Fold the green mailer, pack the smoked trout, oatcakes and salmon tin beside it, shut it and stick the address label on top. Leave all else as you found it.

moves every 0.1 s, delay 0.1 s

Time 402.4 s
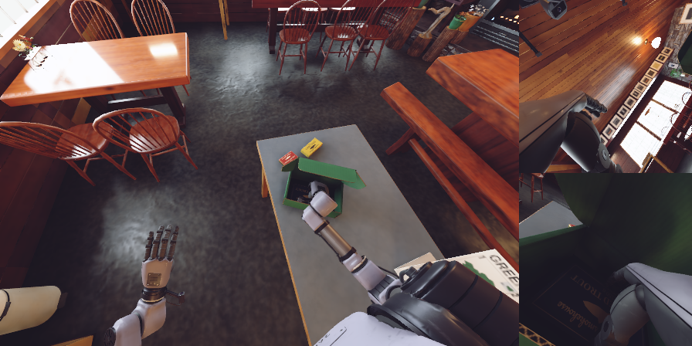C561 R567701331501600503527497596096t515485622i525600626m505600626r484600622l462593607e597649232 L432652273493528596469591471096t515512623i526396625m505394625r484394622l461399604e450645145 E468561

Rt500496497i500504499m500504500r500504500l499505498
Rt500496498m500504500r500504500
Rt500499500i501505498m500506498r499506498l499507497
Rt500501501m500505498l498507496
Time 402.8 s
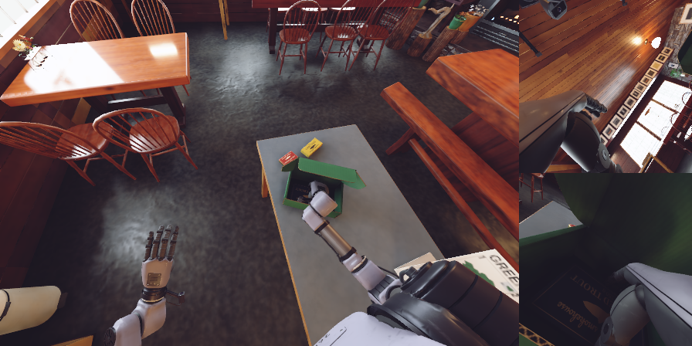C561 R567701331501600503527497596096t515482619i526604625m505604626r484604622l461597606e597649232 L432652273493528596469591471096t515512623i526396625m505394625r484394622l461399604e450645145 E468561

R500494500t500502502m500504498r500504498l499505497
R500486500t500502501i500502499l499503498
R500478499504500499500
R501473497509500497500l500502499
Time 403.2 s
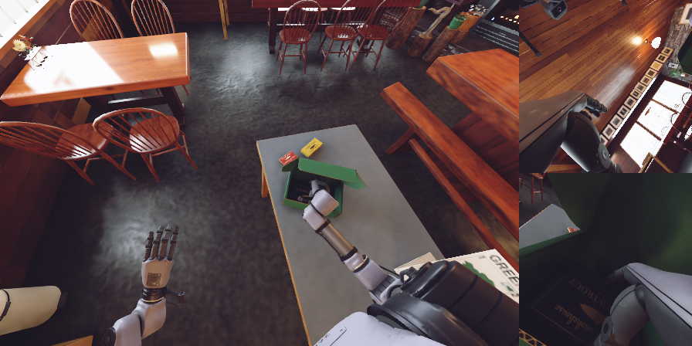C561 R567696331501600504527496596096t515484621i526608623m505609624r484609620l461600604e598649233 L432652273493528596469591471096t515512623i526396625m505394625r484394622l461399604e450645145 E468561

R501471495512500496500
R500470495512500497500
R500471496512500497500l499503498
R500471494512500496500
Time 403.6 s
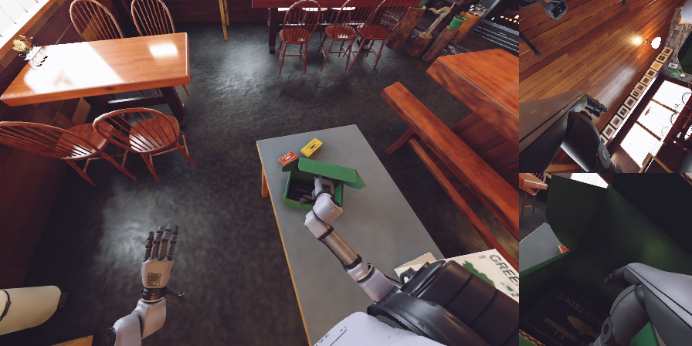C561 R568683330506598521527478594096t515485621i526608623m505609624r484609620l460602603e599648226 L432652273493528596469591471096t515512623i526396625m505394625r484394622l461399604e450645145 E468561

R495476480508500498500
R491483464503500499500
R500493455504495497500
R512503451507489494500l500502499
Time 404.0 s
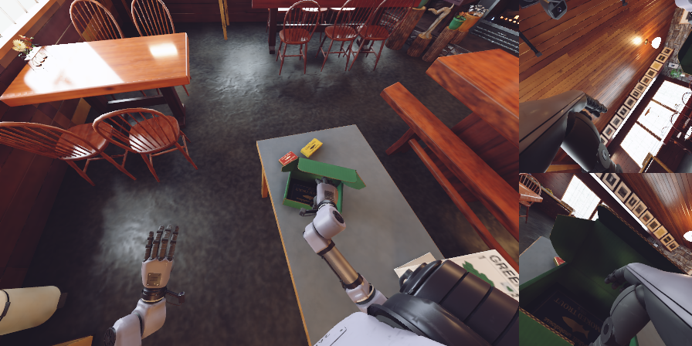C561 R566673319509595531525467591096t515485621i526609623m505609624r484609620l460602603e594647213 L432652273493528596469591471096t515512623i526396625m505394625r484394622l461399604e450645145 E468561

R520507450508487492500
R518506451509487492500
R505501464512490494500l500502498
R493495479515494496500
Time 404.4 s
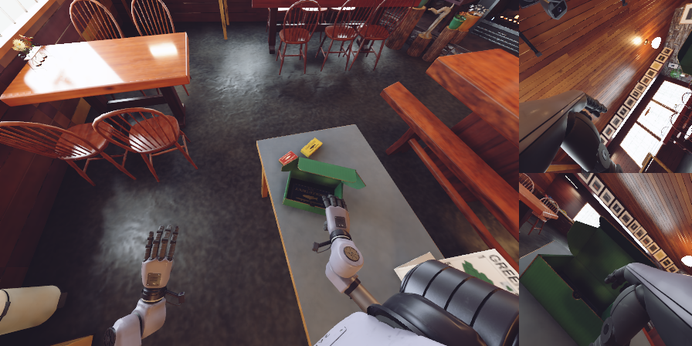C561 R573675299514588545504454589096t515485621i526608623m505609624r484609620l460603602e607629191 L432652273493528596469591471096t515512623i526396625m505394625r484394622l461399604e449645145 E468561

R484487492517496497500
R480480500518497497500l500501499
R478472511516497497500
R477466521512497497500l500501499
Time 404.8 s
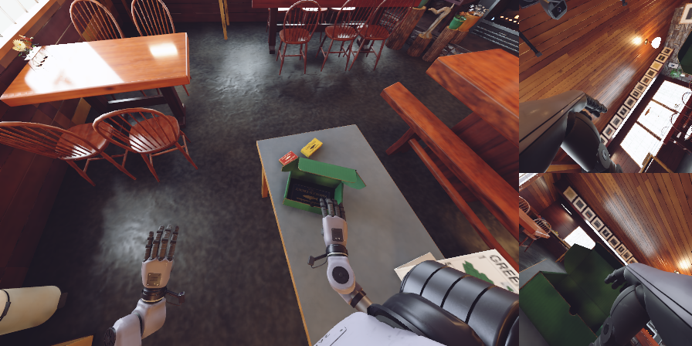C561 R566667297516572567497432574096t515485621i526608623m505609624r484609620l460601604e608624186 L432652273493528596469591471096t515512623i526396625m505394625r484394622l461399604e450645145 E468561

R478463528507497497500
R480463532503498498500l500501499
R482464535499498499500l499502499
R484465536497498499500l499503498
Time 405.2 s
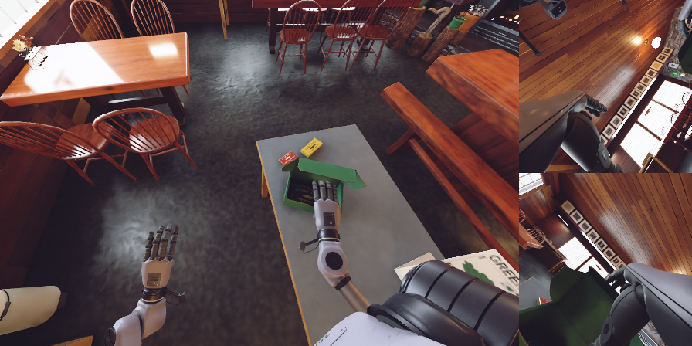C561 R557651310516566573492427568096t515485621i526608623m505609624r484609620l461599605e599634190 L432652273493528596469591471096t515512623i526396625m505394625r484394622l461399604e450645145 E468561

R485465537495499499500
R486466537493499500500
R486467538492499500500l499503498
R488468540490499500500
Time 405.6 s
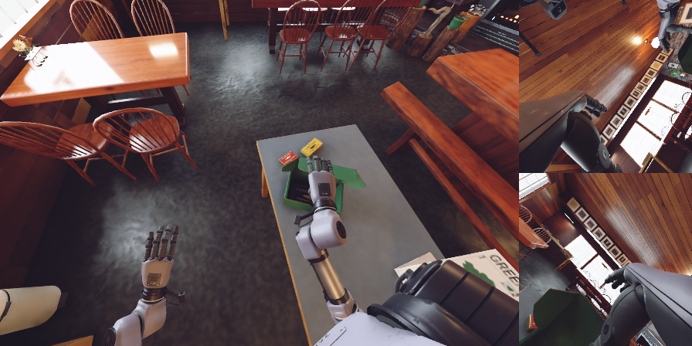C561 R551638324515571569490432573096t515485621i526609623m505609624r484609620l461599605e574647203 L432652273493528596469591471096t515512623i526396625m505394625r484394622l461399604e450645145 E468561

R488467542487498501500l499505497
R488467543486498501500
R492475530490499500500
R498489511l499504498
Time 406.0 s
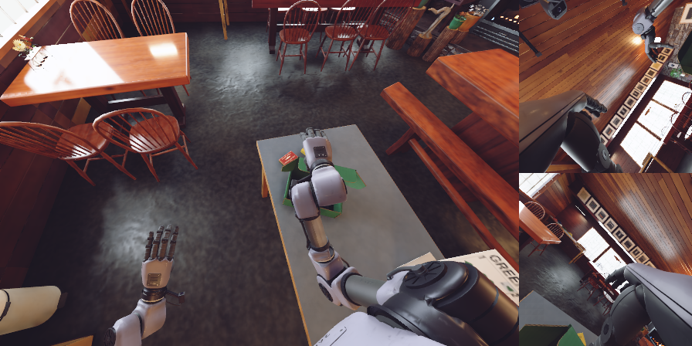C561 R545622343512583554488447584096t515485621i526609623m505609624r484609620l460601604e563655242 L432652273493528596469591471096t515512623i526396625m505394625r484394622l461399604e450645145 E468561

Rl499505497
hold
R500500501l500501499
hold
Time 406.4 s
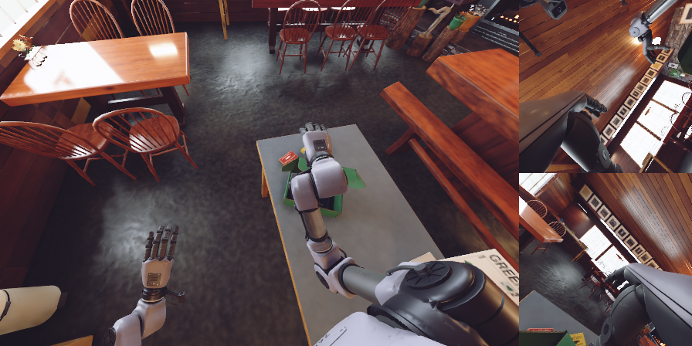C561 R545621344512584553488448585096t515485621i526609623m505609624r484609620l459606601e561654249 L432652273493528596469591471096t515512623i526396625m505394625r484394622l461399604e450645145 E468561

hold
Rt500501500i500499500l500501500
Rt500502501i500498501m500499501r500499501
Ri500498501m500498501r500498501l500499501
Rt500503502i500498501r500498502l501497502
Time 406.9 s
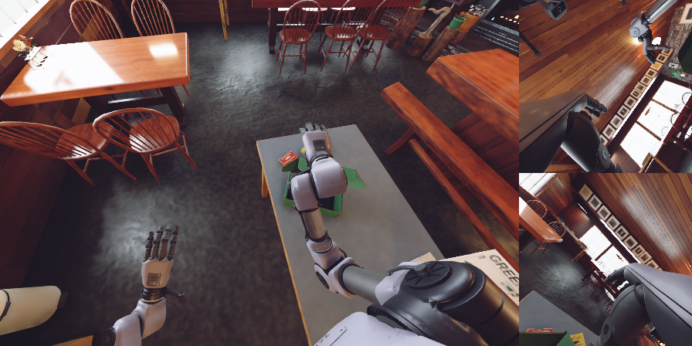C561 R545621344512584553488448585096t515485621i526608623m505609624r484609620l459606601e561654249 L432652273493528596469591471096t515512623i526396625m505394625r484394622l461399604e450645145 E468561

Rt500502501m500498501r500498501
hold
Rl500499501
hold
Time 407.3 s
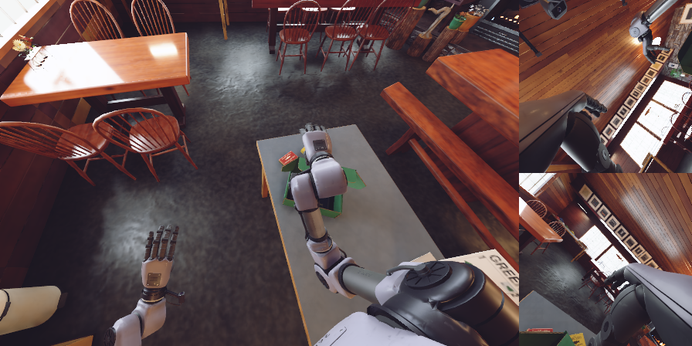C561 R545621344512584553488448585096t516488623i526606624m505606625r484606622l460603603e561654249 L432652273493528596469591471096t515512623i526396625m505394625r484394622l461399604e450645145 E468561

hold
B500499500
B499493502
B498484504
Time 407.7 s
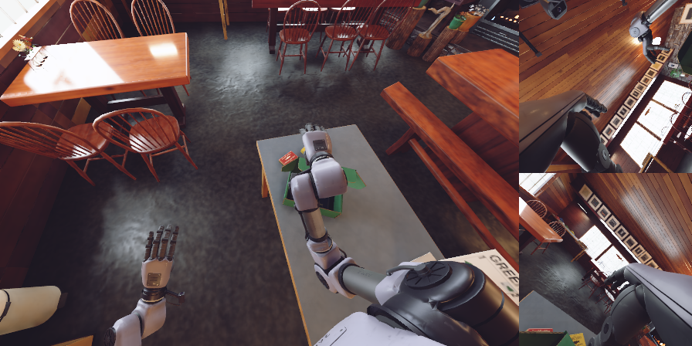C561 R545621344512584553488448585096t516488623i526606624m505606625r484606622l461601604e561654249 L432652273493528596469591471096t515512623i526396625m505394625r484394622l461399604e449645145 E468561

B496474506
B495465508
B494457511
B494449513
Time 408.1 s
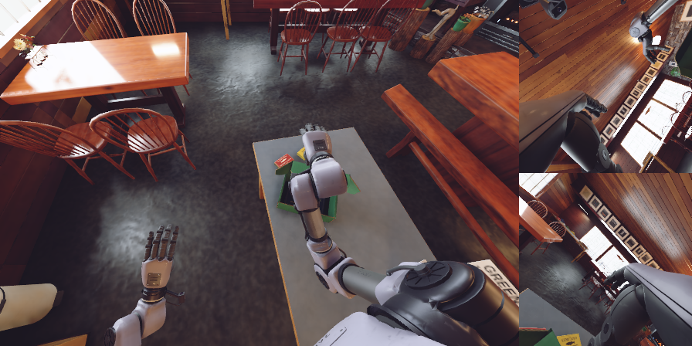C561 R545621344512584553488448585096t516488623i526606624m505606625r484606622l461601604e559654248 L432652273493528596469591471096t515512623i526396625m505394625r484394622l461399604e447645144 E468561

B493444514
B492438515
B491434516
B491433517
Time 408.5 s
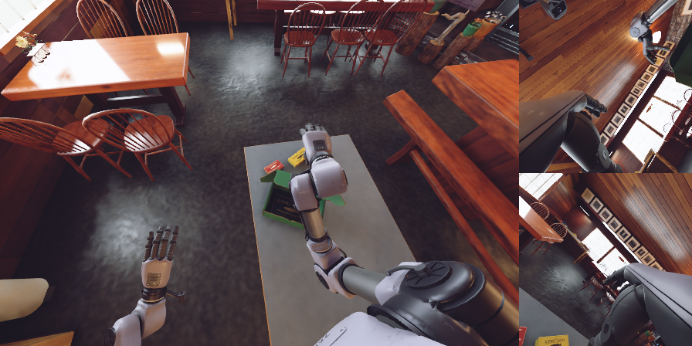C561 R545621344512584553488448585096t516488623i526606624m505606625r484606622l461601604e558654248 L432652273493528596469591471096t515512623i526396625m505394625r484394622l461399604e446645144 E468561

B491433517
B492434516
B492438515
B493441515
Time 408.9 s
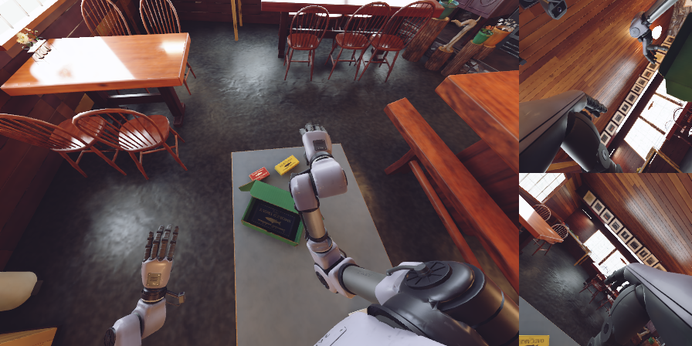C561 R545621344512584553488448585096t516488623i526606624m505606625r484606622l461601604e558654248 L432652273493528596469591471096t515512623i526396625m505394625r484394622l461399604e446645144 E468561

B493446514
B494453512
B495462509
B496471507
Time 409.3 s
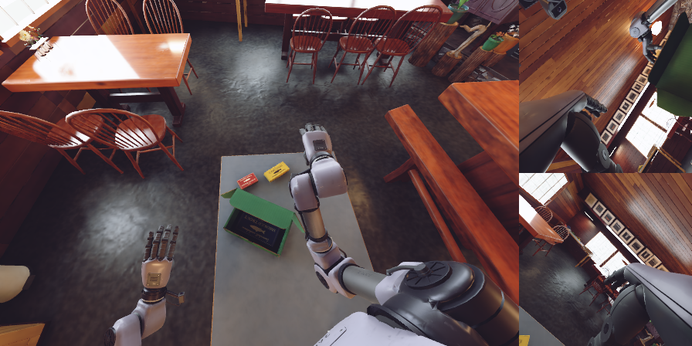C561 R545621345512584553488448585096t516488623i526606624m505606625r484606622l461601604e559654248 L432652273493528596469591471096t515512623i526396625m505394625r484394622l461399604e447645144 E468561

B497480505
B498490503
hold
hold
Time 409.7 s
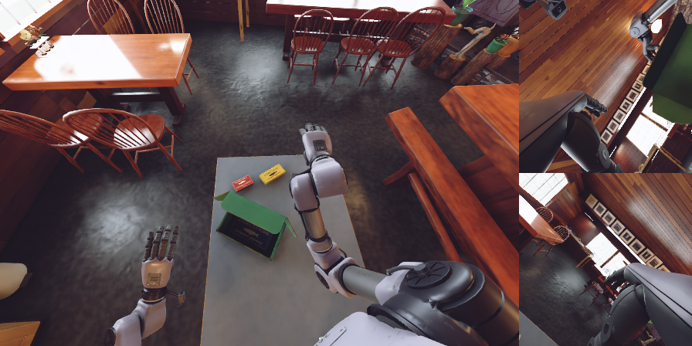C561 R545621345512584553488448585096t516488623i526606624m505606625r484606622l461601604e561654249 L432652273493528596469591471096t515512623i526396625m505394625r484394622l461399604e449645145 E468561

hold
hold
hold
hold
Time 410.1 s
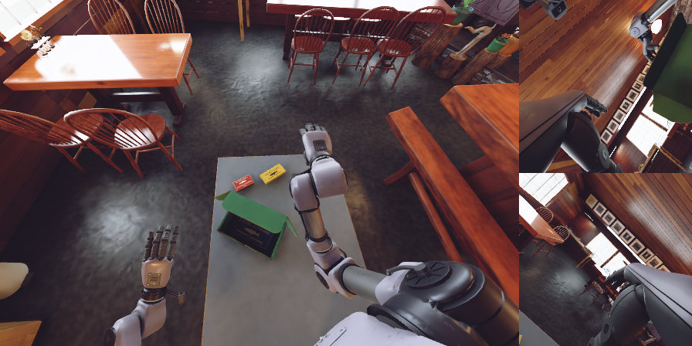C561 R545621344512584553488448585096t516488623i526606624m505606625r484606622l461601604e561654249 L432652273493528596469591471096t515512623i526396625m505394625r484394622l461399604e450645145 E468561

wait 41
R499503501499499500500t499502501i500498501l500499500
R494519505496496500500t499510502i499491502m500496500r500496500l501497502
R488536510492493500500m500493500r501493500l501495502
R486544512490491500500m500490500r500495500l501496502
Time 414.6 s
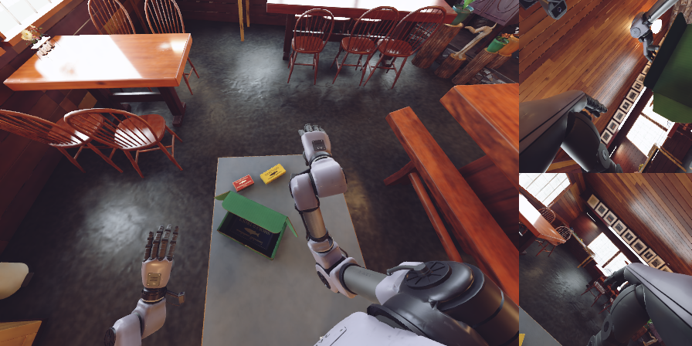C561 R544625345511585551486451586096t515490624i526603625m505606625r484606622l461598605e564654249 L432652273493528596469591471096t515512623i526396625m505394625r484394622l461399604e450645145 E468561

R485544512489490500500i500497500m500495500r500495500l500498501
R485545513489490500500t500499500i500501500m500501500r500495500
R485545513490491500500t500506501i500497500m500499500l500499500
R485545512490491501500t500500499i500501500r500499500
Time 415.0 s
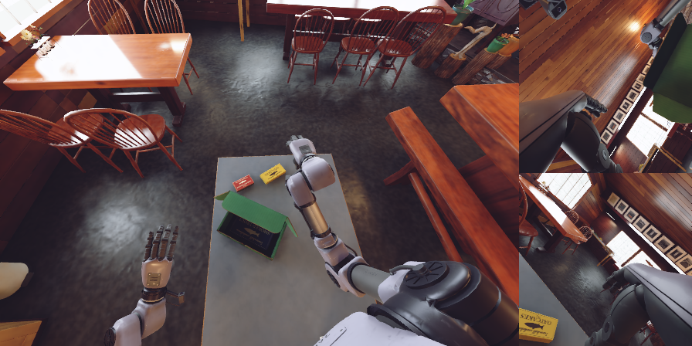C561 R537644350505593538473465590084t515498625i525596626m505598625r485598622l462595607e571654250 L432652273493528596469591471096t515512623i526396625m505394625r484394622l461399604e450645145 E468561

R485545512490490501500t500503500i500499500m500499500r500499500
R485544513490490500500t501512501i500495501m500496500
R485543513490491500500t501500500i500501500m500499500
R484543513490491500500t500496499i500501499l500498501
